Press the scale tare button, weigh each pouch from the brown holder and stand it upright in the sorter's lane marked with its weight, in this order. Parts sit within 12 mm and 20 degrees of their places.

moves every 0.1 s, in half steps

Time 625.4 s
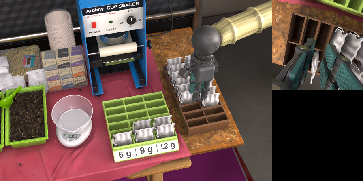C548 R552785505499600499477500597020e659718544

R575514534
R551520526
R527524513
R510520506
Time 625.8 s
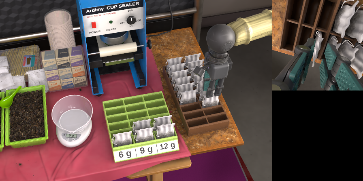C548 R562789509500600499476500597020e673727544

R501512502
hold
hold
R497516499
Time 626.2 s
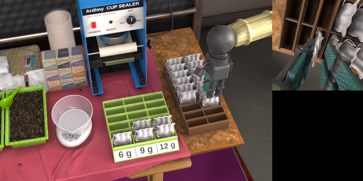C548 R563790510500600500476500597020e674727544

R500530500
R498538501
R497538499
R497532499
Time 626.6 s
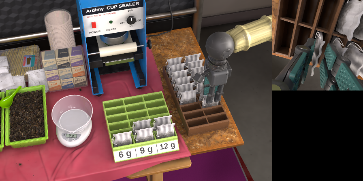C548 R563797510500600500476500597020e674729544

R497524499
R497514499
hold
R497504499
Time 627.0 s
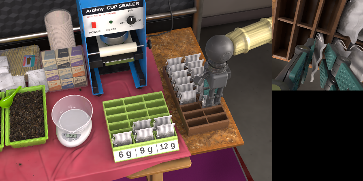C548 R563800510500600500476500597020e674730544

R498502501500500500486
hold
R497502499
hold
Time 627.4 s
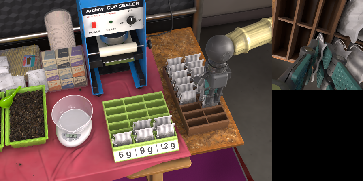C548 R563800510500600500476500597009e674730544

R496498500
R497480499
R497456499
R497434499500500500497
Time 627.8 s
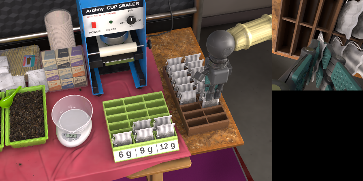C548 R563793510500600500476500597007e674729544

R497422499
R497424499
R495434498
R476448497
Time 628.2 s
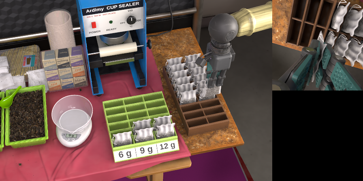C548 R562777510500600500476500597006e675724543

R454460494500504500500e484482499
R424476491502506499500e452468502
R401488490500508500500
R385496486500508500500
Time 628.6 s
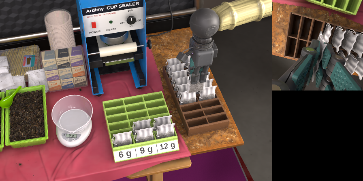C548 R545772508500600500480500598006e659713543

R385502486500508500500
R385502486500508500500
R384504487500510500500
R382502488501510502500
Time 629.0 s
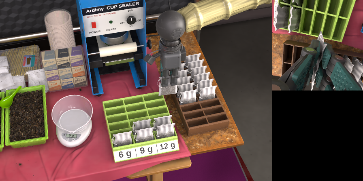C548 R521772505501600500487501599006e634703540

R384502487501508502500e423486485
R384502487501508502500
R385504489499510503500
R384504487499510503500
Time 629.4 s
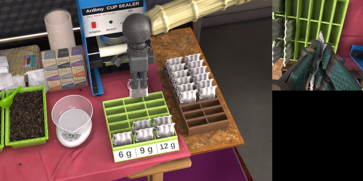C548 R497772503501600499493501600006e610699534

R386504488501508502500
R385504489501508502500
R384504487501510502500
R385504489501510502500
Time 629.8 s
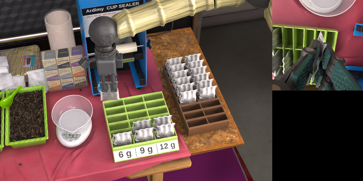C548 R473772500501600499500501600006e588698525

R389504489501508502500
R394506491501508502500
R403510491501508502500
R418518492501506502500
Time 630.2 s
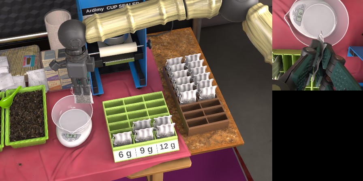C548 R452773497501600499505501600006e568702514

R433526496501504502500
R452532498503504501500
R469536500
R486530503
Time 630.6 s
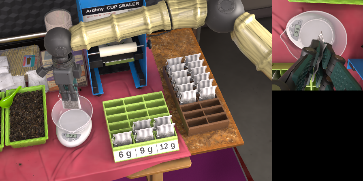C548 R443779497501600500508500600006e558707508

R495522503
R499512503
R501506502
hold
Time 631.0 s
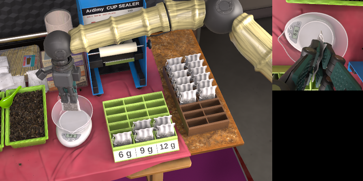C548 R442781497501600500508500600006e559707509

hold
hold
R501502502
R502502504
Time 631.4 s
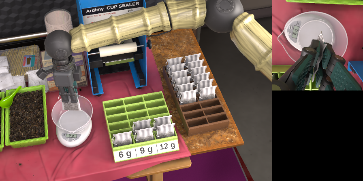C548 R443781497500600500508500600006e560707510

R501502502
hold
hold
R496504497500500500500
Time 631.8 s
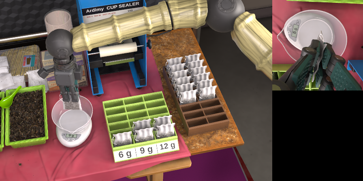C548 R444780497500600500508500600006e560707510

R495508498
R495520498
R495536498
R493548499
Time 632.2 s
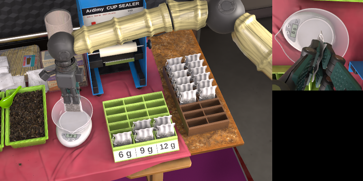C548 R444784498500600500508500600006e559709510

R492550497
R495540498
R498528501
R501516502
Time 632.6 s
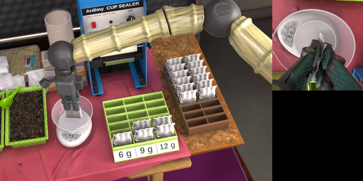C548 R443792497500600500508500600006e558712510

R501508502500500500520
hold
hold
hold
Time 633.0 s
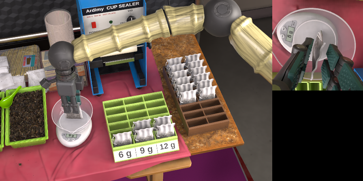C548 R444792497500600500508500600026e559712511

hold
hold
hold
hold
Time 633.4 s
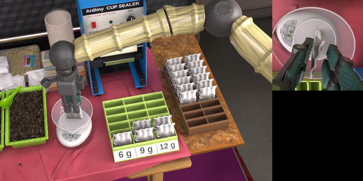C548 R444792498500600500508500600026e558712511

R495506498500500500500
hold
hold
hold
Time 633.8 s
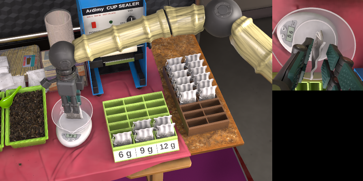C548 R444792497500600500508500600026e558713510

hold
hold
hold
hold
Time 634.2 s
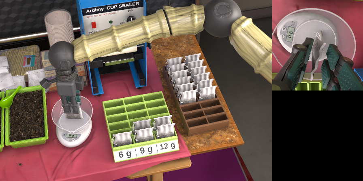C548 R443792497500600500508500600026e558713511

hold
R496504497
R495504498
hold
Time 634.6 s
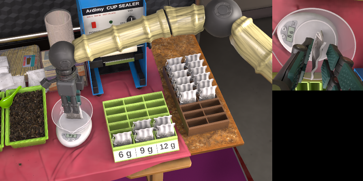C548 R444792497500600500508500600026e557713510

hold
hold
R497504499500500500480
hold
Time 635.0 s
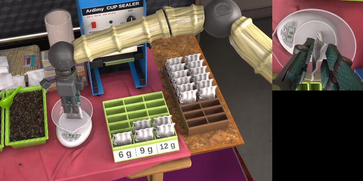C548 R443792497500600500508500600015e557713510

hold
hold
R497502499
R497484499
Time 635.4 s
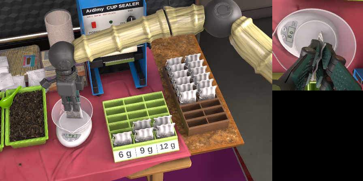C548 R443792497500600500508500600007e557713510

R497462499
R506442499500498500497
R521434498
R547442496500494500500
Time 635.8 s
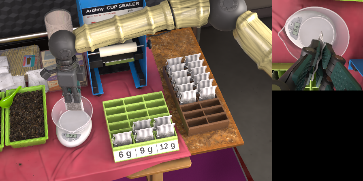C548 R446779497500600500506500600007e561707511

R571458493500490500500
R590478492499486498500
R603492490499484498500
R609502490499484498500e604488559
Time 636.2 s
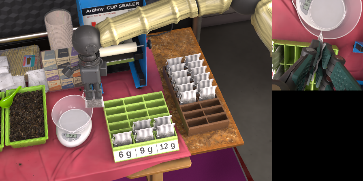C548 R466774494499600500496500600006e578699520

R608504488499484498500
R604504488499484498500
R597506484499484498500
R583508483500486496500
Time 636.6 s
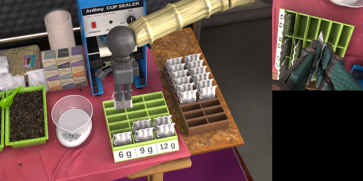C548 R489774492499600500484500599006e596698529

R572508488500488496500
R555506494499492498500
R536506495499494498500
R513504495
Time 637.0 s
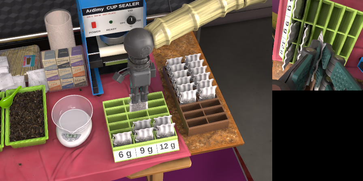C548 R500774490499600500478500598006e607698533

hold
R497504499
hold
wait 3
R496502500
